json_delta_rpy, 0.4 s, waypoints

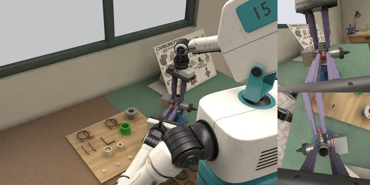R 544 -24 142, 0 0 -100, 91 41 0, 34. L 503 17 115, 69 -72 -2, -72 -69 0, 15. Base. Camera -437 557 914, 78 -30 -55, -36 -93 1

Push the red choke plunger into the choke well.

{"right": {"position": {"x": 0.3, "y": 0.0, "z": 0.5}, "rotation": {"roll": 0.1, "pitch": 0.2, "yaw": 0.1}, "grip": 0.00}, "left": {"position": {"x": 6.3, "y": -7.0, "z": -0.3}, "rotation": {"roll": 0.2, "pitch": 0.2, "yaw": 0.0}, "grip": 0.00}}
